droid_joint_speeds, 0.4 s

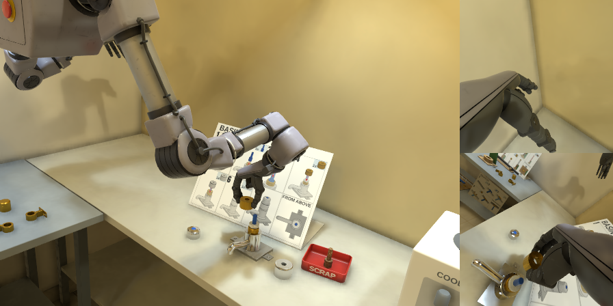R joints 4 25 92 62 -95 -88, 389 -321 142, 0 0 -100, -4 100 0, 31, tips 14 23 124, 23 70 125, 5 69 125, -12 43 55, -28 40 51. L joints 10 33 118 6 -84 76, 536 447 427, 46 -18 -87, -52 -85 -10, 96, tips 15 12 123, 26 -105 124, 5 -106 125, -16 -106 122, -40 -102 103. Torso joints 617. Base. Camera -436 -921 671, 72 59 -36, 66 -75 8

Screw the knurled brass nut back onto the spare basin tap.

[0.15, 0.05, -0.26, 0.02, -0.21, -0.41, 0.83, 0.000, 0.000, 0.000, 0.000, 0.000, 0.000, 0.000, 0.000, 0.000, 0.000, 0.000, 0.000, 0.000, 0.000, 0.000, 0.00, 0.01, 0.00, 0.00, 0.00, 0.00, 0.00, 0.000, 0.000, 0.000, 0.000, 0.000, 0.000, 0.000, 0.000, 0.000, 0.000, 0.000, 0.000, 0.000, 0.000, 0.000, 0.000, 0.000, 0.000, 0.000]
